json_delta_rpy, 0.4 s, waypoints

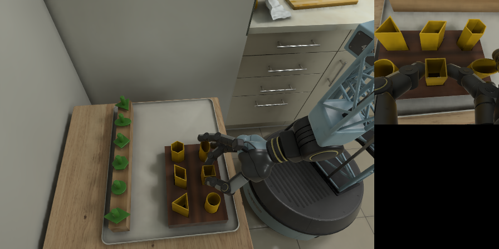R 656 15 93, 68 -32 -66, -40 -91 3, 27, tips 0 -28 175, 30 94 177, 0 22 177, -30 95 176. Camera 844 246 709, -25 -53 -81, -92 40 2

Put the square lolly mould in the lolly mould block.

{"arm": {"position": {"x": -0.1, "y": 0.1, "z": 1.1}, "rotation": {"roll": 0.1, "pitch": 0.2, "yaw": 0.0}, "grip": 0.19, "thumb": {"thumb_x": 0.0, "thumb_y": -1.1, "thumb_z": 0.0}, "index": {"index_x": 0.0, "index_y": -0.1, "index_z": 0.1}, "middle": {"middle_x": 0.0, "middle_y": 1.0, "middle_z": 0.0}, "ring": {"ring_x": 0.0, "ring_y": -0.3, "ring_z": 0.1}}}
